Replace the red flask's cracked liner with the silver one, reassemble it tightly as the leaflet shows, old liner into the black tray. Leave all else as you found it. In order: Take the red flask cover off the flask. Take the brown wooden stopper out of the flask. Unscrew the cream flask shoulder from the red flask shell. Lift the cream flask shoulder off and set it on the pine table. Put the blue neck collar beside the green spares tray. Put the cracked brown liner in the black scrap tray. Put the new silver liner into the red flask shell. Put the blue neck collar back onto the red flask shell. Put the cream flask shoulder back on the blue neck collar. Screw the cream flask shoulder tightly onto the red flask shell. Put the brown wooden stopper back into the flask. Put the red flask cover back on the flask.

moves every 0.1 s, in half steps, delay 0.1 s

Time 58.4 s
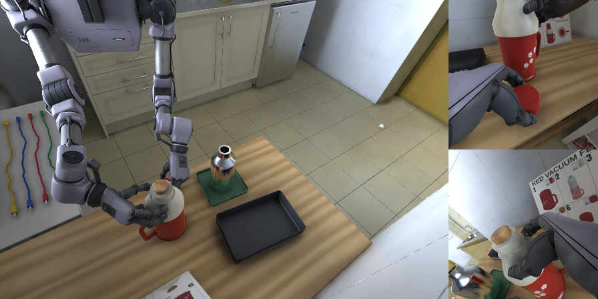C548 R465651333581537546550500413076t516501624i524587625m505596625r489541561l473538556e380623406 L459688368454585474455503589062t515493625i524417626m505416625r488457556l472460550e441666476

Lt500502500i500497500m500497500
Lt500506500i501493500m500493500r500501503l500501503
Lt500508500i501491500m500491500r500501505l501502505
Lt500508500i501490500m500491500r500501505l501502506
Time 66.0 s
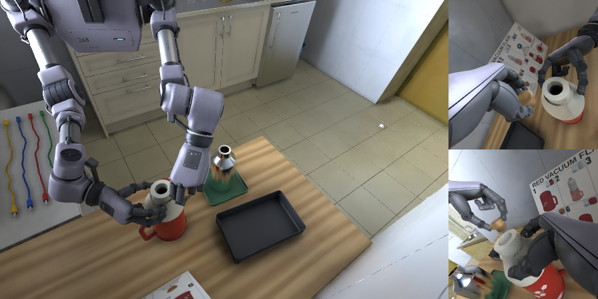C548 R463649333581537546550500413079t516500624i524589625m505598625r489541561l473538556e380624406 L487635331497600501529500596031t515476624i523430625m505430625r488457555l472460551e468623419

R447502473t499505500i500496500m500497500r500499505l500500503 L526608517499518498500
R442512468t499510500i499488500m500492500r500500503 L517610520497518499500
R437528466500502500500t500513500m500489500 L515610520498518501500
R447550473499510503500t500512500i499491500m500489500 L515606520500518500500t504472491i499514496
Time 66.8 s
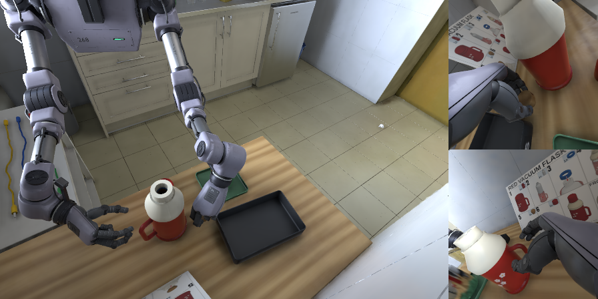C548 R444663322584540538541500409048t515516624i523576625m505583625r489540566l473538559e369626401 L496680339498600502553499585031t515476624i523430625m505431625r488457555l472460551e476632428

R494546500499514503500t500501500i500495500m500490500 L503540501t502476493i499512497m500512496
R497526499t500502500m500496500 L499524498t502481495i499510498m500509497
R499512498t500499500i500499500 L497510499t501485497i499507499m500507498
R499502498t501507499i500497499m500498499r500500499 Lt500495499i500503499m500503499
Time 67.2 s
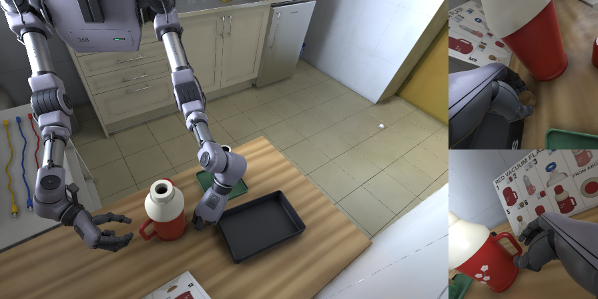C548 R442674322586542529532500405032t515523624i522569625m505570625r489540566l473538559e368631405 L497689340497600501555500584031t515476624i523430625m505431625r488457555l472460551e476632428

R500502500501502502500t500500501i500499500m500499500r500500501 Lt500499500i500500499m500499500
Rt500501500m500500501r500500501 L500502500t500500499i500499500
R501500502500500500500t500509498i500495499m500496499r500500499l500500499 Li500499500m500499500
Rt500501500i500501500m500499500r500500499l500500501 Lt501500500i500499500m500499500
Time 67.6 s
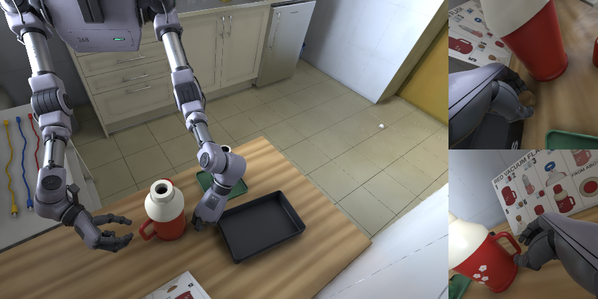C548 R442675322586542528531500405029t515525624i522568625m505570625r489540566l473538559e369631405 L497689339498600501554500584034t515478624i523429625m505429625r488457555l472460551e476632428

Rm500499500 Lt500502500i500497500m500497500
Rt500495501r500500501 Lt500507500i501493500m500493500r500501503l500501502
Lt500510500i501491500m500490500r500503506l501502505
Li501492500r500502507l501502506
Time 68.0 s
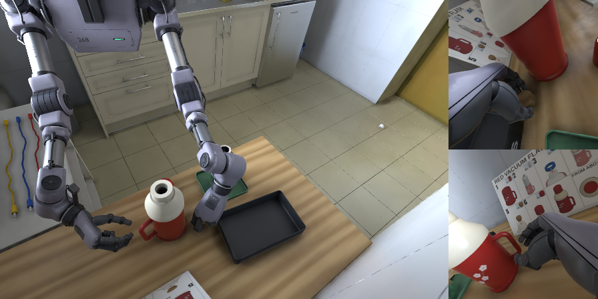C548 R442675322586542528531500405027t515526624i522568625m505568625r489540565l473538560e368631405 L497689339498600501554500584040t515481624i523426625m505426625r488457556l472460551e476632428

Lt500504500i500496500m500496500r500502506l500502506
Lr500500505l500501504
hold
Lr500500502l500500501
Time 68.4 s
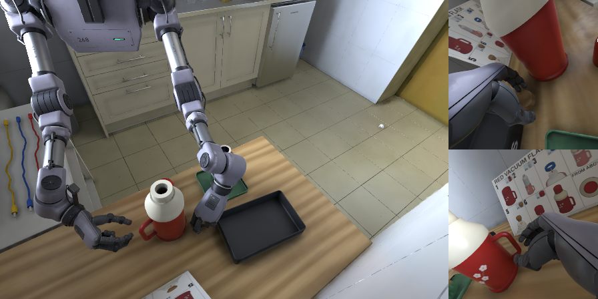C548 R442674322586542528531500405028t515525624i522568625m505568625r489540566l473538560e368631405 L497689339498600501554500584055t515488624i524418625m505418625r489460564l473463558e476632428

Ll500500501
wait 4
R502500499
hold
hold
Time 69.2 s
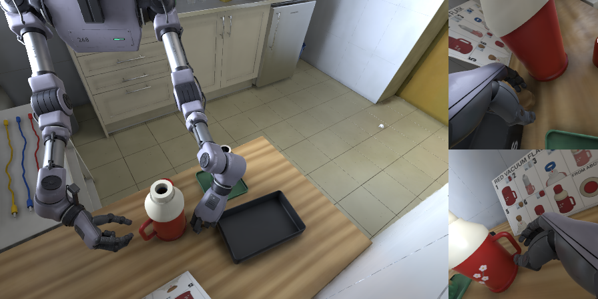C548 R442674321586542528531500405028t515525624i522568625m505568625r489540566l473538560e368631405 L497689339498600501554500584055t515488624i524418625m505418625r489460566l473463560e476632428

R500502500
hold
R502500499 L500496500
R512500505 L500472500
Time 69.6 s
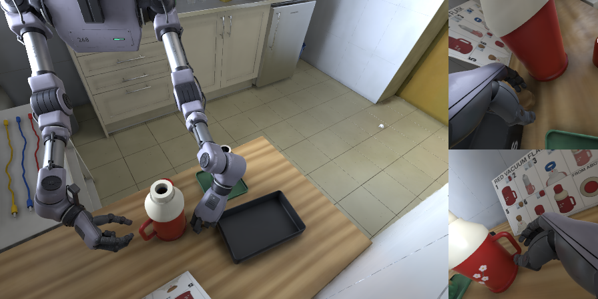C548 R442675321586542528531500405028t515525624i522568625m505568625r489540566l473538560e369631405 L497689339498600501554500584055t515488624i524418625m505418625r489460566l473463560e476632428

R526500511 L502444499500502500500
R533500513 L502422493500504500500
R533500513t500502500i500499500m500499500 L500408487500508500500t500501500i500498500m500498500
R531500511t500505500i500496500m500495500 L498400480500512500500t500505500i500495500m500495500
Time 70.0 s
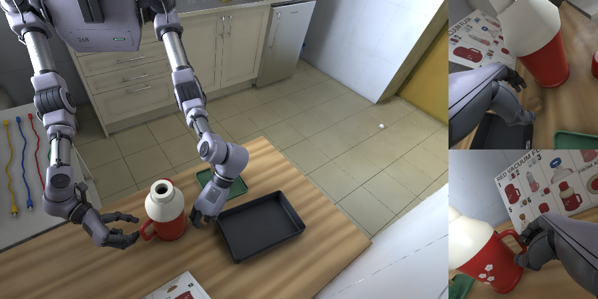C548 R448675324586542528531500405027t515526624i522567625m505568625r489540566l473538560e372630406 L497673338498600501557501582055t515488624i524418625m505418625r489460566l473463560e477630427

R528500510 L499396477502512499500t500508500i501492500m500492500
R519500507t500504500i500497500m500495500 L500394475502512499500t500508500i501493500m500493500
Rt500504500i500496500m500495500 L498396475500514500500
Rm500496500 L486400477500520500500
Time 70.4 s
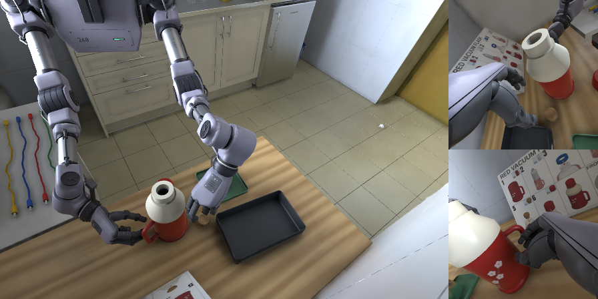C548 R452675325586542528531500405016t515531624i522563625m505562625r489540566l473538560e374629406 L497650333498600501565500576072t515497624i524410625m505410625r489460566l473463560e478615418

Rt500504500i500496500m500496500 L472406477500524500500
Rt500504500i500496500m500495500 L454428479500530500500
Rt500504500i500496500 L436454485500534500500
Rt500504500i500496500m500495500 L428478491500536500500
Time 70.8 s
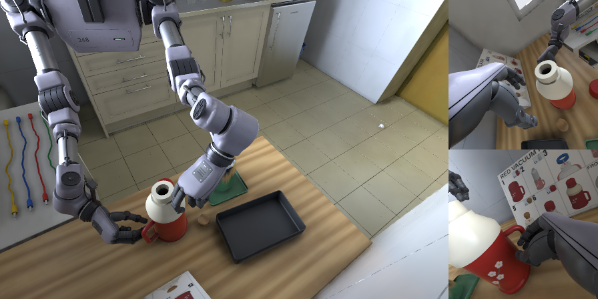C548 R453675325586542528531500405008t515535624i521558625m505557625r489540566l473538560e374629406 L489635329499600501578500563073t515497624i524410625m505410625r489460566l473463560e476600412

Rt500504500i500496500m500495500 L428494498499536498500
Rt500504500i500496500m500495500 L435500508497536499500
Rt500504500i500496500 L447500517498536501500
Rt500504500i500496500 L458500526500536500500
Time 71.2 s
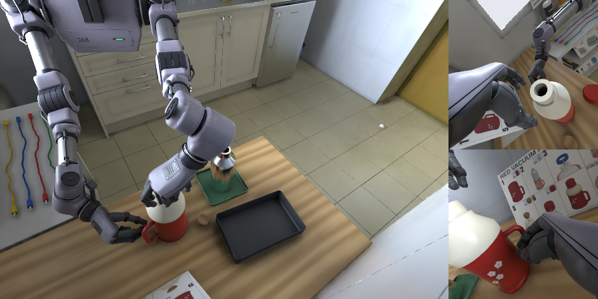C548 R452675325586542528531500405000t515540624i521554625m505551625r489540566l473538560e374629406 L475633329500600500592500539073t515497624i524410625m505410625r489460566l473463560e469594409

Rt500506498i500497499m500497499r500500499l500500499 L470500531500532500500
Rt501516494i499492497m500492496r500500497l500500497 L482502529500524500500
Rt502518492i499490496m500491495 L493502523502516499500
Rt501508497i500495498m500497498r500500497 L499500515503510501500
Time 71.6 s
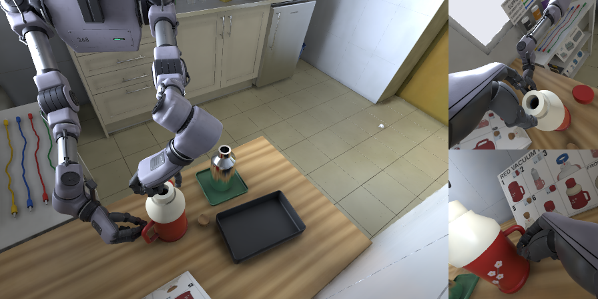C548 R452675325586542528531500405000t515543624i521552625m505549625r489540564l473538558e374629406 L469633335501600500598499518073t515497624i524410625m505410625r489460566l473463560e466600409

Rt501502499i500498499m500500499r500500497l500500498 L498500507
Rt500501499m500501500r500500497l500500498
Rt500502499l500500498 L500500500500500500500
Rm500499500r500501498l500501498
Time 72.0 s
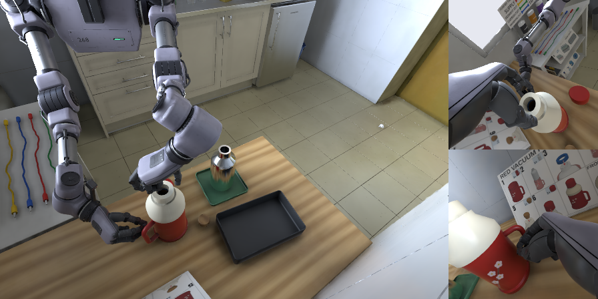C548 R452675325586542528531500405000t515542624i521552625m505550624r489540561l473538556e374629406 L468633336500600500599500515073t515497624i524410625m505410625r489460566l473463560e466601409

Rr500501499l500501499
Rr500501500
hold
L502510499500502500500
L503526497500506500500
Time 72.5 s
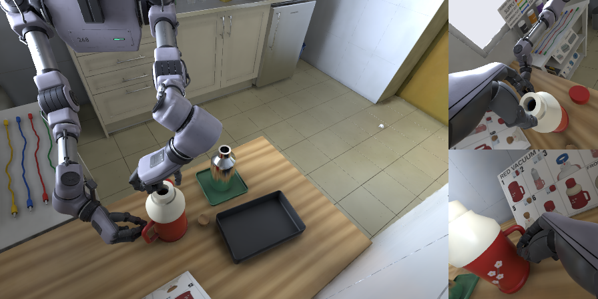C548 R452675325586542528531500405000t515542624i521552625m505549625r488541560l473539554e374629406 L469633336500600500599500515073t515497624i524410625m505410625r489460566l473463560e466601409

L505534496500508500500t500495500i500504500m500504500
Rt500504499 L505532494500508500500t500491500i499508500m500507500
L503524495500506500500t500488500i499510500m500510500
Lt500489500i499511500m500511500
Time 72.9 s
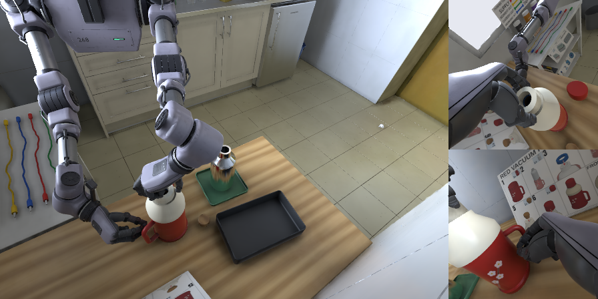C548 R452675325586542528531500405000t515542624i521552625m505549625r488541560l473539554e374629406 L469641335500600501600500509058t515490624i524417625m505416625r489460566l473463560e466594408

Lt500496500i500505500m500505500
R500500500 Lt500502500i500499500m500501500
Lt501485498i499507499m500506498r500500499l500500499
Lt502467493i499516498m500514496r500500497l500500497
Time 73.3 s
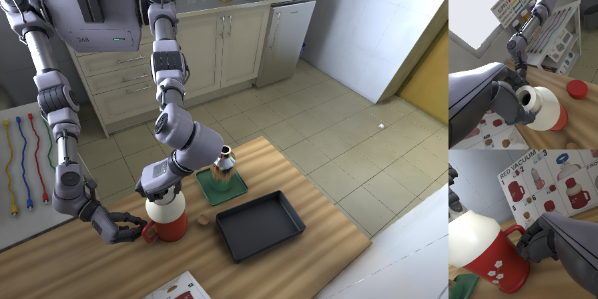C548 R452675325586542528531500405000t515542624i521552625m505549625r488541560l473539554e374629406 L469641335500600500600500509054t515488624i524419625m505420625r489460566l473463560e466593408

Lt504456486i498523496m500520494
Lm500520494r500500497
Lt505456486i498524495m500522494r500500497l500500498
Ll500500498
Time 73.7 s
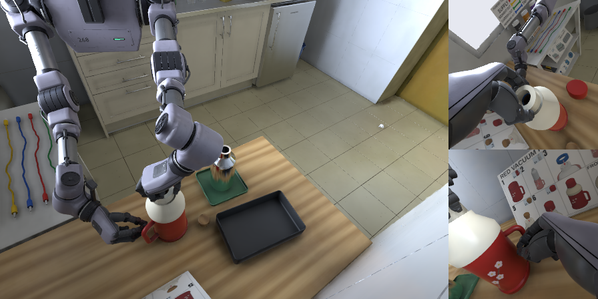C548 R452675325586542528531500405000t515542624i521552625m505549625r488541560l473539554e374629406 L470641335500600500600500509048t514484624i523421625m505421625r489460562l473463557e466593408

L500502500t505457485r500500497l500500498
Lt505456485r500499497l500500498
L500504500500492500500
L500504500500476500500r500499498l500499498
L500504500499464498500
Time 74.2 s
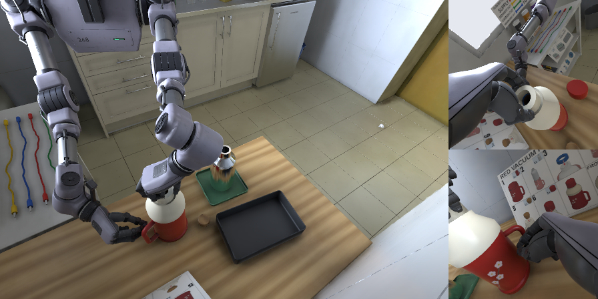C548 R452675325586542528531500405000t515542624i521552625m505549625r488541560l473539554e374629406 L470641335500600500599500511048t514485624i523421625m505422625r488459558l473463554e466596408

L501504502500452500500t507456485m500522493r500499498l500499498
L501504502500430500500
L501504502500412500500
L499504503500402500500t509456485r500499499l500499499
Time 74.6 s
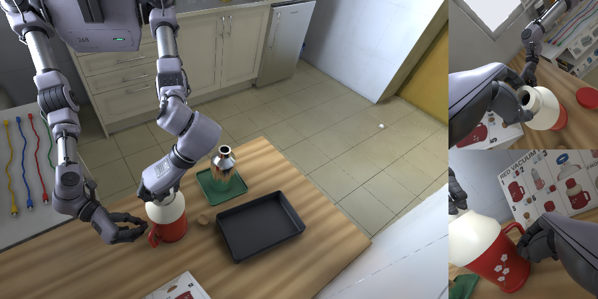C548 R452675325586542528531500405000t515542624i521552625m505549625r488541560l473539554e374629406 L470641335501600500589499546048t512485624i523421625m505422625r488458556l473461552e465616414

L501504502500394500500
L500504500500392500500
L498504501500390500500
L498504501500390500500
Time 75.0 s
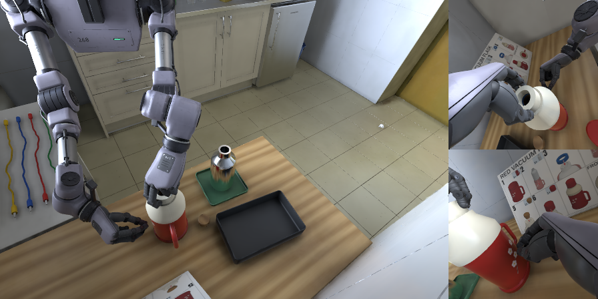C548 R452675325586542528531500405000t515542624i521552625m505549625r488541560l473539554e374629406 L470641335500600500532500595048t513485624i523421625m505422625r488457555l472461551e455632422

L498504501502390499500
L498504501502392499500
L498504501501390497500
L498504501501392497500t509456485l500499500
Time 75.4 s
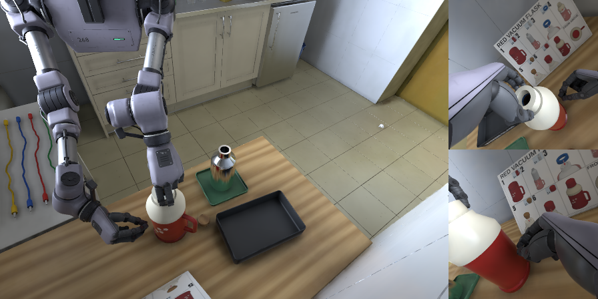C548 R452675325586542528531500405000t515542624i521552625m505549625r488541560l473539554e374629406 L470641335499600500445499584048t513485624i523421625m505422625r488457555l472460551e436631422

L498504501501390497500
L498504501502390499500
L498504501500390500500
L498504501499406498500
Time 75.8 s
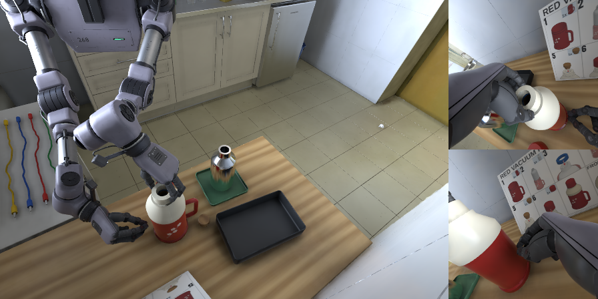C548 R452675325586542528531500405000t515542624i521552625m505549625r488541560l473539554e374629406 L470641335499600500404499528048t514485624i523421625m505422625r488457555l472460551e434622417

L501504502502426499500t507464490i498519496m500517495
L501504504502452499500t503485498i499507499m500507499
L501504504502476499500t501500500i500499500m500500501
L499504504501490502500t500501500m500499500
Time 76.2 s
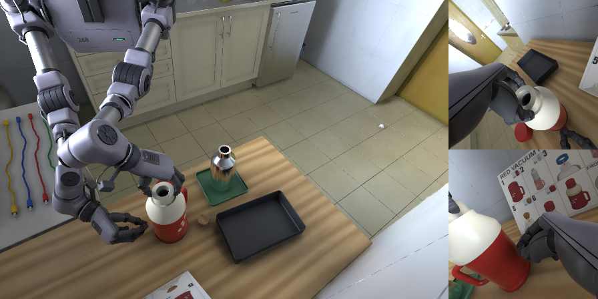C548 R452675325586542528531500405000t515542624i521552625m505549625r488541560l473539554e374629406 L470641335500600500404500473049t514485624i523421625m505422625r488457555l472460551e437604409

Li500499500
Lt501500500m500499499
Lt500502500i500498500m500498500
Lt500506500i501494500m500494500r500501503l500501502
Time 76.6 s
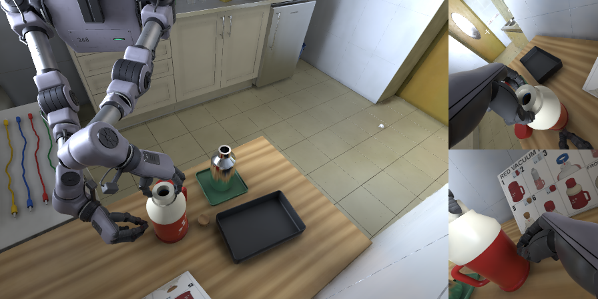C548 R452675325586542528531500405000t515542624i521552625m505549625r488541560l473539554e374629406 L470641335500600500405500469054t514488624i524418625m505420625r488457555l472460551e438602408

Lt500509499i501490500m500491500r500502506l500501504
Lt501508500i501491500m500491500r500503507l500501504
L497498497t501504500i500496500m500495500r500502506l500501505
Lt501500500i500501500m500499500r500501505l500501504
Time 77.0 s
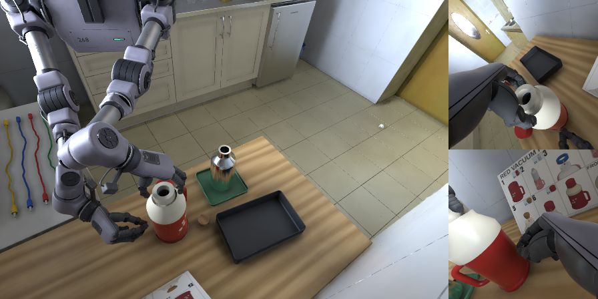C548 R452675325586542528531500405000t515542624i521552625m505549625r488541560l473539554e374629406 L470642335499600500405499469072t515496624i525409625m505410625r489460562l473461555e438602408

Lm500501500r500500503l500501504
Lt500499500i500502500l500501502
hold
R492500494500504500500t500502500i500499500m500501500r500500501l500500501 L502500499t500496500i500503500m500503500r500500501
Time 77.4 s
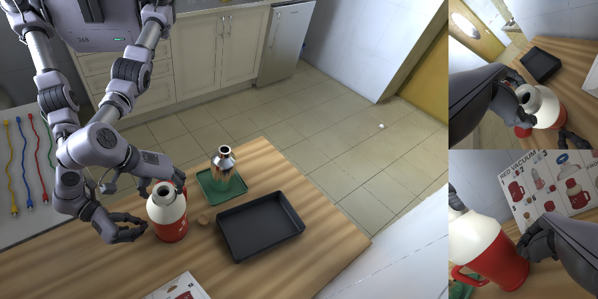C548 R452675325586542528531500405000t515542624i521552625m505549625r488541560l473539554e374629406 L469641335499600500405499469070t515495624i524410625m505411625r489460565l473462559e437601408

R472500484500510500500t500495501i500505501m500507501r500499503l500499502 L504498499t500492500i499506500m500506500
R459500477500512500500t500487501i501514501m500515501r500499505l500499504 L504498501501500497500t500489500i499509500m500509500
R460500479500512500500t500484500i501515500m500515500r500499505l500499504 Lt500495500i499510500m500511500
R472500484500510500500m500512500 L499500498500500500500t500501500i500505500m500505500
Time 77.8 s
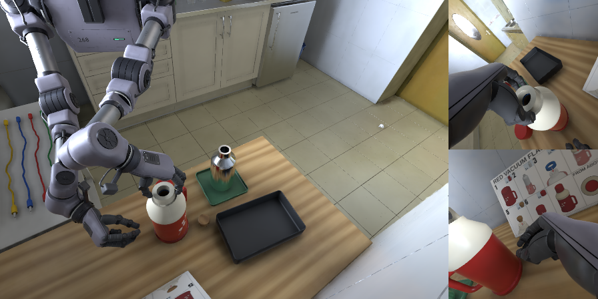C548 R445675321588542521523500403016t515532625i522563626m505562625r489540565l473538558e371634409 L470641335500600500405501469054t515488624i524419625m505420625r489460566l473462559e438601408

R487500492 Li500500499
R494500495500502500500m500503500 L499500498500512500500t501490499i500503499m500503499r500500499
R497500497 L497500499500538500500t501480498i499508499m500508498r500500497l500500498
L498502501500566500500t502472496i499513499m500512497
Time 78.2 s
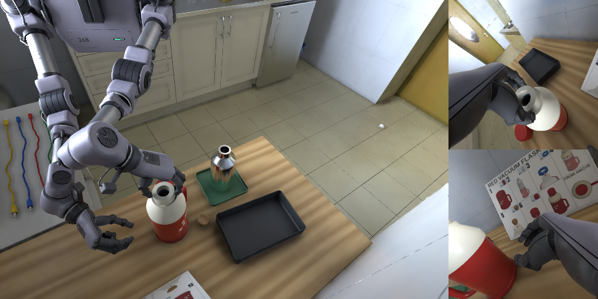C548 R443675319589542519521500402028t515526624i522568626m505568625r489540566l473538559e371635409 L470641334500600500402500481051t516486624i524420625m505421625r489460565l473462559e437607409

L499502503500590500500t501476496i499514499m500513497r500500497l500500497
L501502504500604500500t501474495i499516498m500515496r500500497
L503502501500606500500t500475495r500500497l500500498
L502502499500608500500r500500497l500500498
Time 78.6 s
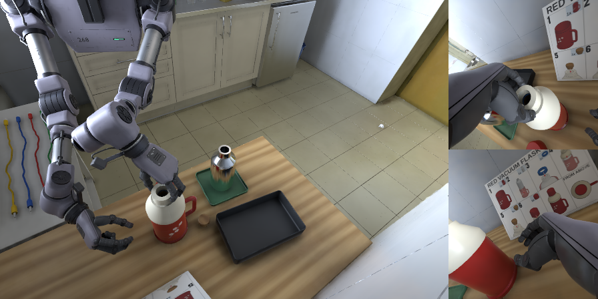C548 R443675319589542519521500402028t515526624i522568626m505568625r489540566l473538559e370635409 L470641335500600501409500542049t517485624i523421625m505422625r489460562l473462556e434623417

L502502499498610501500m500513497r500500497l500500498
L501502502498608501500
L501502502500608500500r500499498l500499498
L500502500500608500500
